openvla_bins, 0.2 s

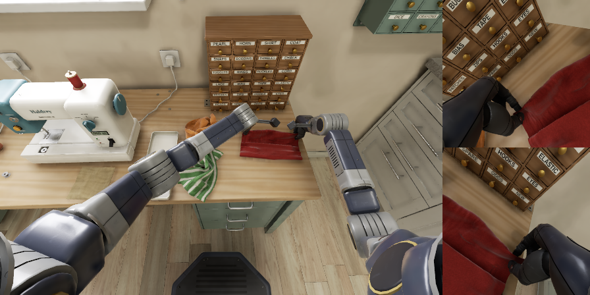R 313 -49 816, 0 55 83, 0 -83 55, 0, tips 16 38 122, 17 53 123, 6 45 63, -10 43 56, -22 42 51. L 102 -69 825, 1 55 84, -14 83 -54, 0, tips 16 -39 123, 17 -54 124, 7 -45 63, -10 -43 56, -22 -42 51. Base. Head 0 55. Camera 904, 0 -57 -82

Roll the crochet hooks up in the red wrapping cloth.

128 128 122 132 128 128 0 128 128 128 128 128 128 128 128 128 128 128 128 128 128 128 127 129 121 133 128 128 0 128 128 128 128 128 128 128 128 128 128 128 128 128 128 128 128 128 128 128 128
